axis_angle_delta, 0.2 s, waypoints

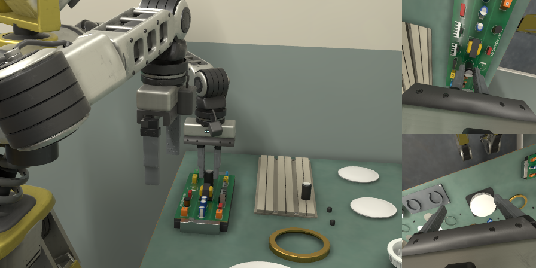R 313 -137 1070, 0 0 -100, 0 100 0, 110. L 302 310 865, 0 0 -100, -100 -8 0, 21. Base. Camera 527 -961 1411, -18 93 -33, 98 20 2

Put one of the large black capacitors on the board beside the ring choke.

left position: -0.1 -0.1 -0.5; rotation: -0.87 -0.23 0.45 0.1; gripper: 0.0
base: 0.0 0.0 0.0
